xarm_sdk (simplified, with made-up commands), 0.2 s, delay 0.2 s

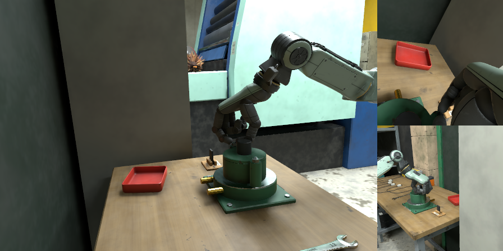R 693 33 915, 7 7 -100, 71 -70 -1, 0, tips 23 41 128, 25 68 130, 8 52 83, -13 48 74. Camera 896 643 1110, -14 -97 -21, -99 15 -5
arm.set_servo_cartesian([693.5, 33.3, 914.7, -179.7, -5.7, 45.2])
arm.set_gripper_position(1)
arm.move_thumb(22.5, 41.1, 128.1)
arm.move_index(24.5, 68.3, 130.0)
arm.move_middle(8.3, 52.4, 82.8)
arm.move_ring(-13.5, 48.4, 73.7)

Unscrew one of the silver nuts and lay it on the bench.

arm.set_servo_cartesian([695.7, 33.8, 913.9, -180.2, -6.1, 77.5])
arm.set_gripper_position(3)
arm.move_thumb(23.0, 47.6, 125.6)
arm.move_index(25.5, 62.3, 127.0)
arm.move_middle(8.3, 53.0, 77.4)
arm.move_ring(-13.5, 49.8, 69.2)
